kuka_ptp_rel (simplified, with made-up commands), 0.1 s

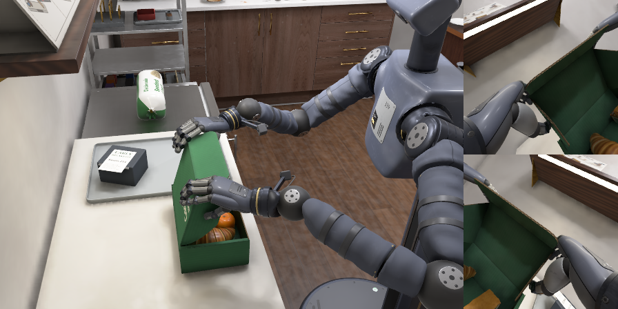R joints 43 12 -41 100 19 -42 19, 636 66 193, 56 43 -71, 56 43 71, 65, tips 13 8 124, 20 93 125, 4 83 125, -13 84 122, -28 84 109. L joints 25 70 -30 122 10 -31 63, 589 283 197, 69 -16 -71, -69 16 -71, 53, tips 13 -17 125, 21 -84 125, 4 -87 125, -12 -86 121, -27 -88 109. Torso joints 736. Base. Camera 498 1046 833, 2 -84 -54, -100 -3 1

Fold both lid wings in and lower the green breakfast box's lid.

R: PTP_REL {A1 -1.21, A2 0.24, A3 -0.04, A4 0.80, A5 -0.75, A6 0.25, A7 0.13}
R: GRIP(57.6)
R: SET_thumb({thumb_x 0.0, thumb_y 1.2, thumb_z -0.1})
R: SET_ring({ring_x 0.0, ring_y -1.3, ring_z 0.0})
L: PTP_REL {A1 -2.62, A2 0.17, A3 1.31, A4 0.62, A5 -2.14, A6 0.34, A7 1.52}
L: GRIP(20.2)
L: SET_thumb({thumb_x 0.0, thumb_y -4.9, thumb_z -1.7})
L: SET_index({index_x 0.0, index_y 5.3, index_z -0.7})
L: SET_middle({middle_x 0.0, middle_y 6.2, middle_z -0.4})
L: SET_ring({ring_x 0.0, ring_y 4.6, ring_z 0.0})
L: SET_little({little_x 0.0, little_y 4.7, little_z 0.1})
